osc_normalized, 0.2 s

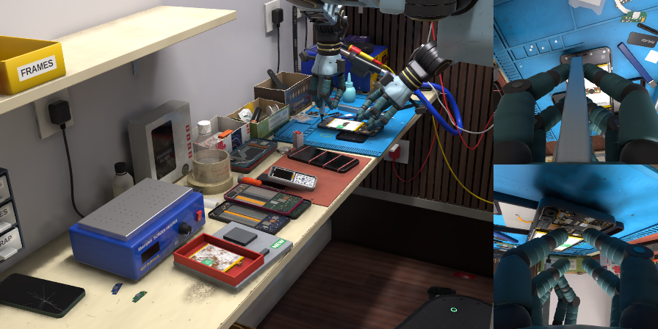R 377 -26 44, 54 46 -70, -66 75 -1, 14, tips 19 -15 131, 19 15 131, -19 15 131, -19 -14 131. L 480 6 76, 1 3 -100, 3 -100 -3, 7, tips 19 13 131, 19 -10 131, -19 -5 130, -19 5 130. Base. Camera -528 1255 645, 66 -62 -42, -70 -71 -5

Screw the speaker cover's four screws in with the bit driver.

[0.000, 0.000, 0.000, 0.000, 0.000, 0.000, 0.68, 0.000, 0.000, 0.000, 0.000, 0.000, 0.000, 0.000, 0.000, 0.000, 0.000, 0.000, 0.000, 0.025, 0.042, 0.000, -0.004, 0.013, -0.672, 1.00, 0.000, 0.000, 0.000, 0.000, 0.000, 0.000, 0.000, 0.000, 0.000, 0.000, 0.000, 0.000, 0.000, 0.000, 0.000]
